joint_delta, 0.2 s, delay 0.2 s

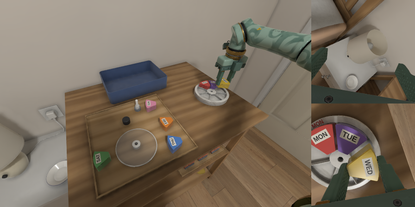R joints 119 66 -106 67 -118 108 -23, 555 -545 874, -1 -1 -100, -19 -98 1, 45. L joints 65 127 -10 127 -103 85 57, 399 459 1166, 70 29 -66, 65 -63 42, 110. Torso joints 185. Base. Head -25 43. Camera 213 -35 1222, 66 -31 -68, -42 -91 0

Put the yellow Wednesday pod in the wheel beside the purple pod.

R482496503493508487507498 B500500500
